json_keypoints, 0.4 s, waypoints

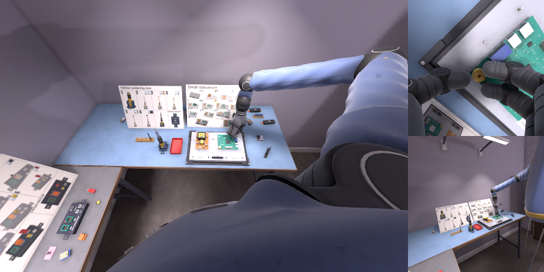R 552 -442 829, -14 5 -99, -35 93 10, 13, tips 0 -18 159, 15 17 160, -15 17 160. Base. Head -22 54. Camera 123 -36 1579, 54 -22 -81, -37 -93 0
{"arm": {"points": [568.6, -448.5, 947.8, 557.7, -457.4, 827.5, 546.1, -426.5, 830.8], "thumb": [0.0, -18.3, 158.7], "index": [15.2, 17.1, 159.9], "middle": [-15.2, 17.5, 159.8]}, "base": [0.0, 0.0, 0.000], "head": [-0.384, 0.944]}

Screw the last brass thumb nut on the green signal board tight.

{"arm": {"points": [571.0, -444.7, 946.8, 569.2, -445.6, 825.7, 539.9, -431.3, 830.5], "thumb": [0.0, -18.3, 157.9], "index": [15.2, 17.2, 159.8], "middle": [-15.2, 17.2, 159.6]}}
